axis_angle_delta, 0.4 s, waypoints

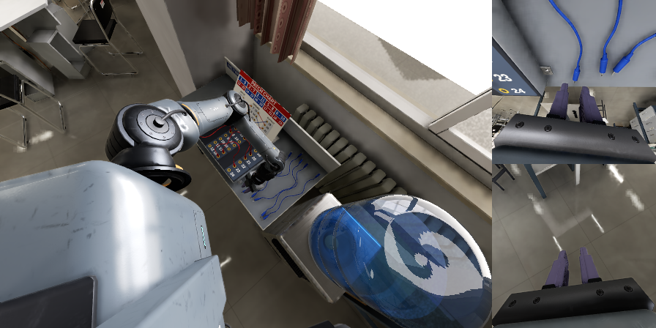R -278 33 820, -51 5 -86, -2 100 7, 24. L 228 248 856, -48 -5 -88, 11 -99 0, 24. Base. Head 74 69. Camera 175 54 1744, 10 35 -93, 96 -27 0

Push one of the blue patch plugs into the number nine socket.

right position: 0.0 0.0 0.0
left position: 0.5 0.1 -3.8; rotation: -0.15 0.96 0.23 5.2
base: 0.0 0.0 0.0
